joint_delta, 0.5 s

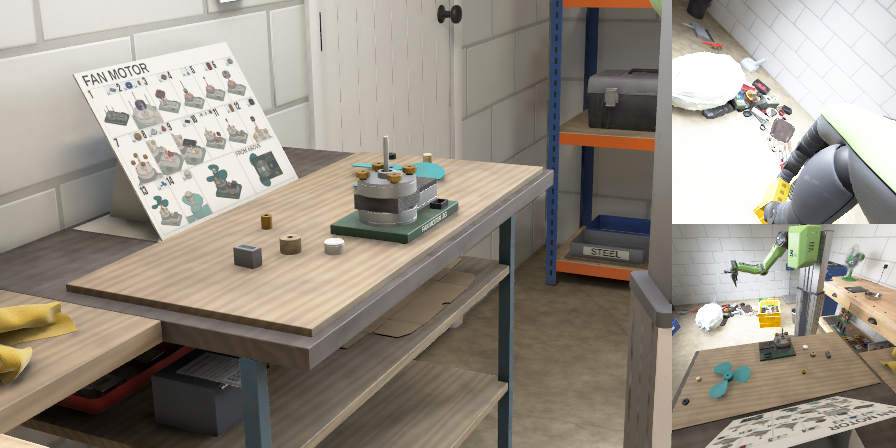R joints 13 45 94 -113 87, 415 -538 160, -6 -10 -99, -18 -98 11, 9, tips 15 29 124, 15 63 125, 6 45 63, -10 43 55. Torso joints 790. Base. Camera -1030 365 491, 96 6 -29, 5 -100 -4

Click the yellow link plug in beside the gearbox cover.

R500500500500500491t502517495i503483494m500500500r500500500 B399500500
